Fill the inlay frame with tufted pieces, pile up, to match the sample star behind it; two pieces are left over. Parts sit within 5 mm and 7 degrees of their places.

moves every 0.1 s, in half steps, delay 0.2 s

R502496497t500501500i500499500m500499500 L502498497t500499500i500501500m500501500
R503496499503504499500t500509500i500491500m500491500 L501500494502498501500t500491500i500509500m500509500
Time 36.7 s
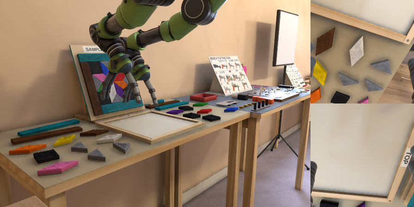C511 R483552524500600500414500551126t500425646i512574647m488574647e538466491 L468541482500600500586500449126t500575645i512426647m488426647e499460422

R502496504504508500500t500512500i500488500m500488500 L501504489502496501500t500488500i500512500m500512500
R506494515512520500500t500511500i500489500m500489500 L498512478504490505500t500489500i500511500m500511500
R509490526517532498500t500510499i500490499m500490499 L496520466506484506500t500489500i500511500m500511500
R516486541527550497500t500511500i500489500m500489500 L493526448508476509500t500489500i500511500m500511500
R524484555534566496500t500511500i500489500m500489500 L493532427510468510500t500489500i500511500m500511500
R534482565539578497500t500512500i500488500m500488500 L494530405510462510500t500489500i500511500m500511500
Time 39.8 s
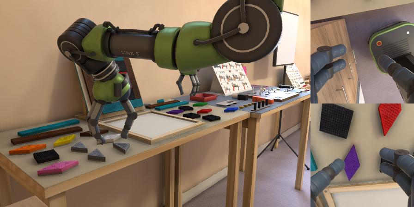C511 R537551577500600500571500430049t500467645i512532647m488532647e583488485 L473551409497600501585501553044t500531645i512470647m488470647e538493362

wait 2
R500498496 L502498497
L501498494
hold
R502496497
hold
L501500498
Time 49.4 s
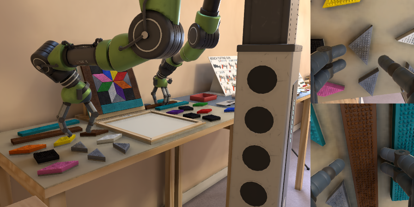C511 R504572618500600500570500429049t500467645i512532646m488533647e547486531 L439561451500600500586500551044t500531645i512470647m488470647e501493405

Rt500504500i500496500m500496500
Rt500505500i500495500m500495500
Rt500505500m500495500
Rt500505500i500495500m500495500
Rt500505500i500495500m500495500
Rt500505500i500495500m500495500
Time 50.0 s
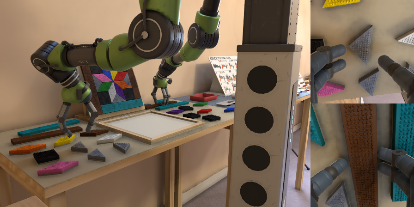C511 R504573618500600500570500429040t500471645i512528646m488528647e547486531 L439561451500600500586500551044t500531645i512470647m488470647e501493405

Rt500501500i500499500m500499500
Rt500505499i500497499m500496499
Rt500509497i500494498m500494498
Rt500510497i500492498m500492498
R501496498t500511497i500492498m500492498
R501484498t500510497
R503470495500498500500
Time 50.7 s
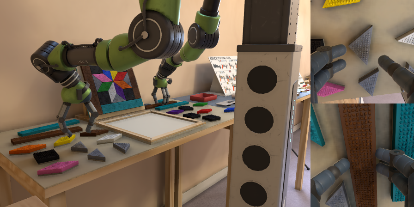C511 R504573618500600500570500429035t500474645i512526647m488526647e547486531 L439561451500600500586500551044t500531645i512470647m488470647e501493405

R509450489500490500500i500491498
R517438475500480500500
R532440451500456500500
R550454425500434500500
R567472393500410500500
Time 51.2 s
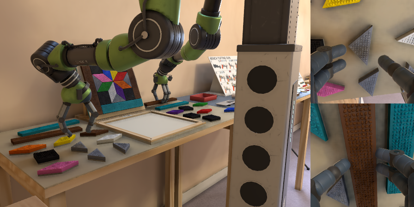C511 R505565616500600500574500433034t500475645i512526647m488526647e550488525 L439561451500600500586500551044t500531645i512470647m488470647e501493405

R579486372500396500500
R585494357499390502500
R584498352499392502500
R582500347499400502500
R579500345497408501500
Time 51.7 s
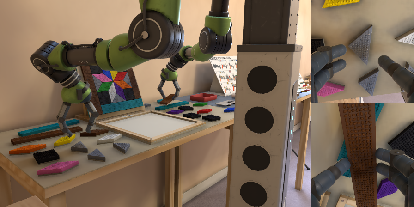C511 R519561595500600501599500488034t500475645i512526647m488526647e558492508 L439561451500600500586500551044t500531645i512470647m488470647e501493405

R573500339498416499500
R565500337498424499500
R546500333498434499500
R522500335498442499500
R469504360498452499500
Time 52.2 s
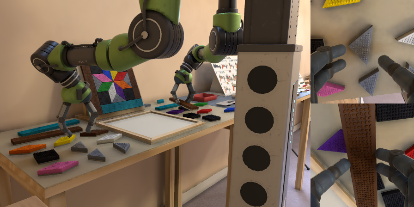C511 R534561565499600501589500545034t500475645i512526647m488526647e562492486 L439561451500600500586500551044t500531645i512470647m488470647e501493405

R418508396498460499500
R385512447498470499500
R378516484497478501500
R398516509497486501500
R425514515
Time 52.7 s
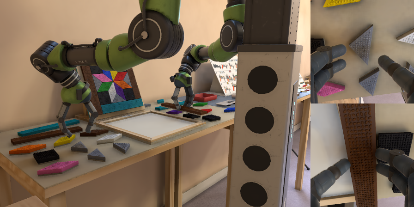C511 R524562543500600501572499569034t500475645i512526647m488526647e570490479 L439561451500600500586500551044t500531645i512470647m488470647e501493405

R456510509
R479504504
hold
hold
hold
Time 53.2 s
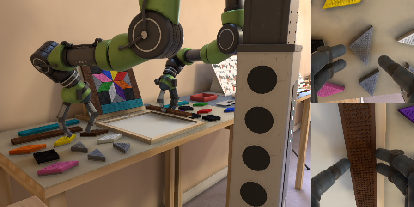C511 R512565545500600500569500573034t500475645i512526647m488526647e568491486 L439561451500600500586500551044t500531645i512470647m488470647e501493405

hold
hold
hold
hold
R503500499
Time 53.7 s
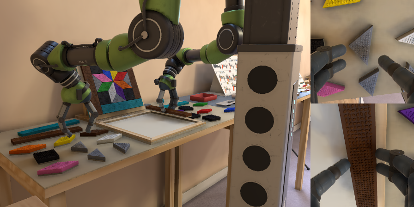C511 R512565545500600500569500573034t500475645i512526647m488526647e568491486 L439561451500600500586500551044t500531645i512470647m488470647e501493405

hold
R502500501
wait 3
L501506498
R501500498 L501514498
R501502498 L499526497
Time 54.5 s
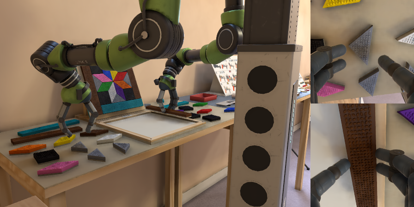C511 R512565545500600500569500573034t500475645i512526647m488526647e568492486 L439561451500600500586500551044t500531645i512470647m488470647e501493405

R501506498 L499536497501498498500
R500510500 L499544497
R501512498 L502546497
R500512496 L501540498
R501512494 L501530498
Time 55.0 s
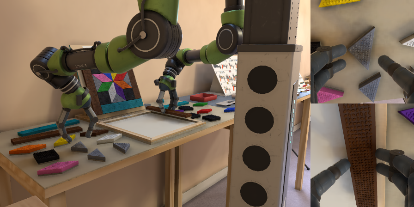C511 R511566545500600500569500572034t500475645i512526647m488526647e568492486 L439567451501600500585499552044t500531645i512470647m488470647e499492406

R501512494 L501518498
R502512497
R501512498
R502510501
R501506503
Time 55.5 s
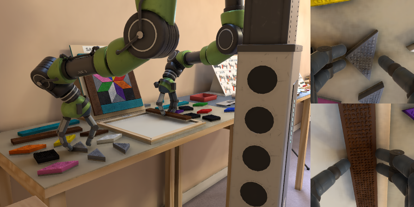C511 R511568545500600500569500573034t500475645i512526647m488526647e568492487 L439572451501600500585499552044t500531645i512470647m488470647e498492406

R502504504
hold
hold
hold
hold
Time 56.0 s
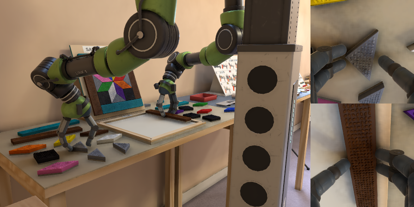C511 R511570545500600500569500573034t500474645i512525646m488525646e567492487 L439572451501600500585499552044t500531645i512470647m488470647e498492406

hold
L501498503
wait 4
Rt500505499i500496499m500496499 L503500499t500495500i500505500m500505500
Rt500501500i500499500m500499500
Rt500499500i500502500m500502500 Li500505500m500505500
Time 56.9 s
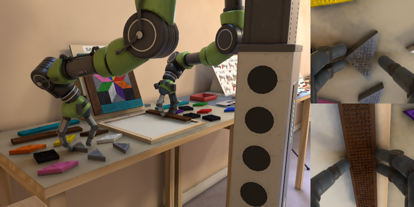C511 R511570545500600500569500572034t500474645i512525646m488525646e567492487 L438572451501600500585499552043t500531645i512470647m488470647e498492406

Rt500498500i500503500m500503500 Lt500495500i500505500m500505500
Rt500497500i500505500m500505500 Lt500495500i500505500m500505500
Rt500495499i500506500m500507500 Li500505500m500505500
Rt500495500i500507501m500507501 Lt500499500i500501500m500501500
Rt500497500i500507501m500507501 Lt500496499i500503499m500503499
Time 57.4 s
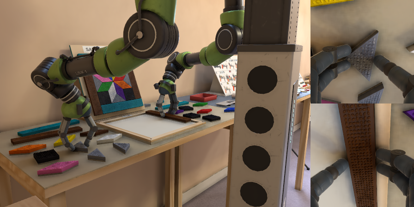C511 R511570545500600500569500573042t500470645i512529646m488529646e567492487 L439572451501600500585499552030t500524646i512477647m488477647e498492406

Lt500492497i500506498m500506498
Ri500505500 Lt500490496i500508497m500508497
R501494498 L502492501
R503482499502498504500i500503500m500503500 L502480501i500508498m500508498
R502462504508496509500i500500501 L505464503t500491498
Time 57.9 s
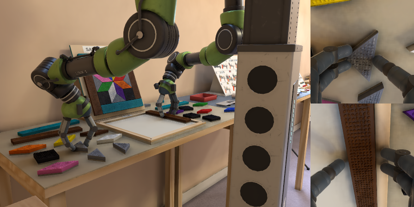C511 R511570545500600500569500573050t500467645i512535646m488533647e567492487 L439572451501600500585499552028t500523644i512478646m488478646e498492406

R506442510514490515500i500497500m500499500 L512448511
R508432527524478518500m500497500 L527446529500498500500
R509436553531460518500 L550452554500496500500
R512450580535442511500 L574468581500492500500
R515466607536426502500 L594482606500490500500
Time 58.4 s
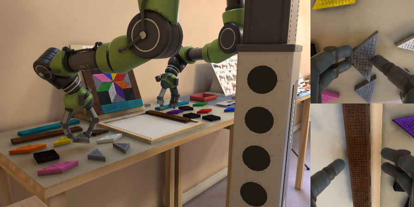C511 R512560549491599510561498579050t500467645i512533647m488533647e569491483 L442564455500600500585500553028t500523645i512478647m488478647e501493405

R514478625536416493500 L606492625500488500500
R515484635537410484500 L614498631500488500500
R515488635533408478500 L617500635503486499500
R515490635532408472500 L618500633503486499500
R515494635525408468500 L619500634503486499500
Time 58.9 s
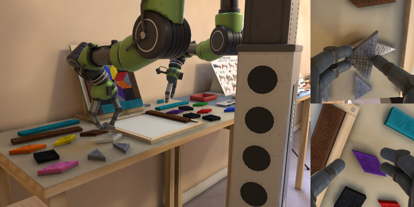C511 R514555573483595527512475596049t500467645i512533647m488533647e561493496 L461562478500600499581501559028t500523645i512478647m488478647e503493404

R515498635518408464500 L619500634503486499500
R515506632507412463500 L618500636503488499500
R512514624496418463500 L618500636504488498500
R509522602482432467500 L610500627504488498500
R505526572468452471500 L598500611504488498500
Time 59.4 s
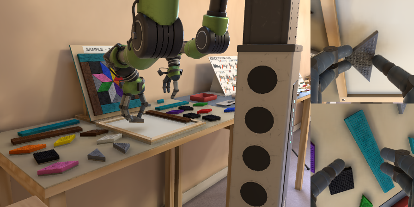C511 R517556599486595527450469581049t500467645i512533647m488533647e551490520 L483562504499600499575501566028t500523645i512478647m488478647e500492414

R502530545459468475500 L585502594503490499500
R501526526459480479500 L578504585503492499500
R501516514469488485500 L579506588503492499500
L577508587503492499500
L564508573502492501500
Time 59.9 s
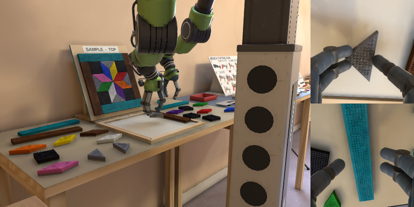C511 R517562610498600502428497569049t500467645i512533647m488533647e539477546 L500563525500600499571500571028t500523645i512478647m488478647e500489429

L548506550
L526502526
R500496496 L513500510
hold
L501498498501500498500
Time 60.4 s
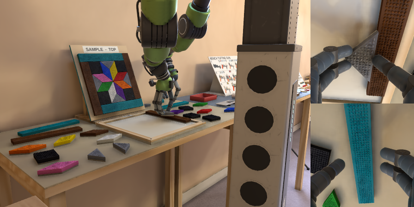C511 R518562610500600499427501569049t500467645i512533647m488533647e538475548 L509565535500600500568500573028t500523645i512478647m488478647e502486439

hold
hold
hold
hold
hold
R500496496 L500498496
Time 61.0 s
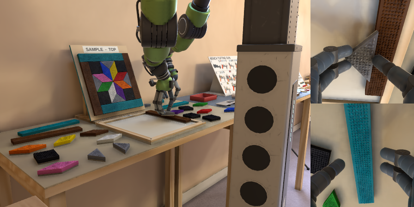C511 R518562610500600499427500569049t500467645i512533647m488533647e538475548 L509565535500600500568500573028t500523645i512478647m488478647e502486439

R501496494
L500498496
R500496496
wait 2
R502504497 L499500497
R504512498502502501500 L498502496
R504524498 L498506496
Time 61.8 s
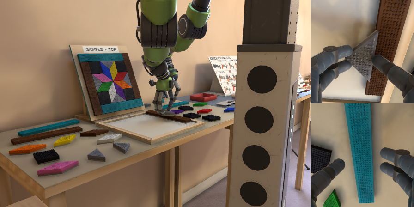C511 R518562610500600499427500569049t500467645i512533647m488533647e538475548 L509564535500600500568500573028t500523645i512478647m488478647e502486439

R505532498 L499508497
R503540499 L499510497502500501500
R503542499 L501510498
R501536498 L501510498
R502528497 L504508498
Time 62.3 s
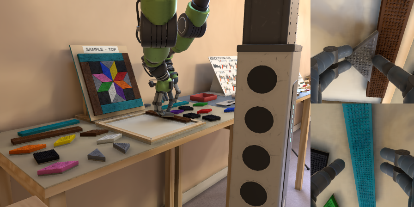C511 R518568610500600500428500569049t500467645i512533647m488533647e537472552 L508566535500600500568500573028t500523645i512478647m488478647e502486439

L503504499
L505502498
hold
hold
L501498498
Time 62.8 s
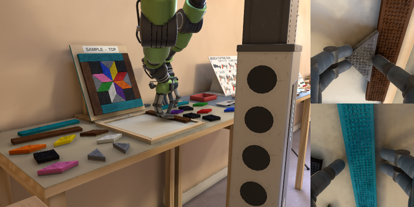C511 R518573610500600500428500569049t500467645i512533647m488533647e535468556 L509567535500600501568499573028t500523645i512478647m488478647e502486439

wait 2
Rt500505500i500495500m500495500 Lt500496499i500504499m500504499
Lt500499500i500501500m500501500
Ri500495500m500495500 Lt500502500i500498500m500498500
Rt500505500i500495500m500495500 Lt500503500i500497500m500497500
Rt500505500i500495500m500495500 Lt500504500i500496500m500496500
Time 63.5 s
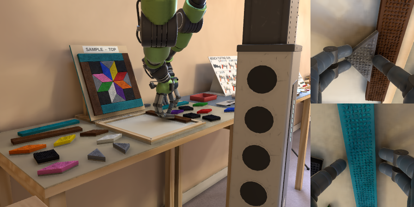C511 R518573610500600500428500569042t500471645i512529647m488529647e535468556 L509567536500600501568500573029t500523645i512477647m488477647e502485440

Rt500505500i500495500m500495500 Lt500508500i500491500m500492500
Rt500501500i500499500m500498500 Lt500508500m500492500
Rt500505499i500496499m500496499 Lm500494500
Rt500509497i500494498m500493498 Li500498500
Rt500510497i500493498m500492498
